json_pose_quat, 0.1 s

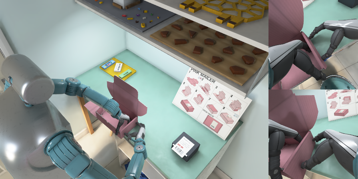R 470 -132 836, -1 88 -47, 100 2 0, 95, tips 17 -9 122, 21 96 126, 4 106 125. L 423 -97 841, -36 -19 -91, -93 -6 38, 96, tips 18 11 122, 23 -97 127, 4 -106 125. Base. Camera 4 -687 1962, 46 51 -73, 73 -69 -3
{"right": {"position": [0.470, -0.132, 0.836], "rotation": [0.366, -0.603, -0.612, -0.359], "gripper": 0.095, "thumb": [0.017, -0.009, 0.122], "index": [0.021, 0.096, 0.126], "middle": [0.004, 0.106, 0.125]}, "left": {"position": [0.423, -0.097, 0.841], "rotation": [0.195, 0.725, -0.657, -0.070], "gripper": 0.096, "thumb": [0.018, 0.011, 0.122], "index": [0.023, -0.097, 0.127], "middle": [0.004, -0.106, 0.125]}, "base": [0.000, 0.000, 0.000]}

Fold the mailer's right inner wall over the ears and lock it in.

{"right": {"position": [0.469, -0.127, 0.837], "rotation": [0.369, -0.599, -0.613, -0.359], "gripper": 0.092, "thumb": [0.020, -0.008, 0.122], "index": [0.023, 0.091, 0.127]}, "left": {"position": [0.422, -0.097, 0.833], "rotation": [0.199, 0.717, -0.664, -0.071], "gripper": 0.082, "thumb": [0.010, 0.007, 0.122], "index": [0.025, -0.093, 0.127], "middle": [0.005, -0.106, 0.125]}}
